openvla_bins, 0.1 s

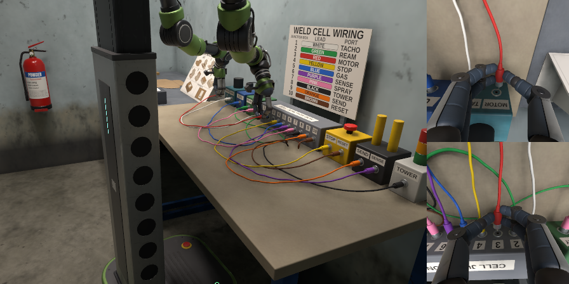R 199 -112 1314, -2 93 37, -45 -34 83, 7, tips 0 -13 144, 12 11 145, -12 11 146. L 26 -253 1680, -2 93 36, -37 -34 86, 8, tips 0 16 144, 12 -9 146, -12 -9 145. Base. Camera 436, 2 -93 -37

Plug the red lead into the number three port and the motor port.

129 129 128 128 128 128 0 128 128 128 128 128 128 128 128 128 128 129 129 128 128 128 0 128 130 130 128 127 128 128 126 129 128 128 128
